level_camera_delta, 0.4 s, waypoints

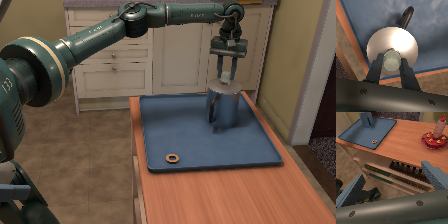R -244 394 433, 66 53 54, 66 -7 -75, 110. L 212 520 1080, 2 100 -3, -94 3 33, 31. Camera 705, 2 53 85, 100 -4 0

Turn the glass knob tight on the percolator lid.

R502500502500500500500 L501501506501500501519
